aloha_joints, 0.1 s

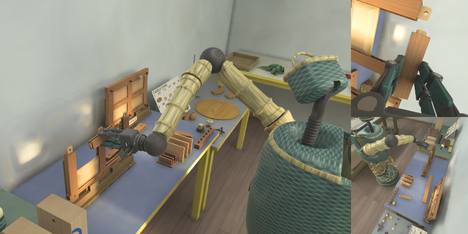R joints 124 5 64 111 39 85 26, 767 186 319, 98 -2 -22, 22 5 98, 32. Torso joints 528. Base. Camera 88 1049 995, 36 -81 -46, -89 -45 8
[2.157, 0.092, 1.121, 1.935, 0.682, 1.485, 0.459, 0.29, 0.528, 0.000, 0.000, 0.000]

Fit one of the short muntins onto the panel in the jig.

[2.150, 0.024, 1.073, 1.860, 0.553, 1.524, 0.503, 0.17, 0.528, 0.000, 0.000, 0.000]
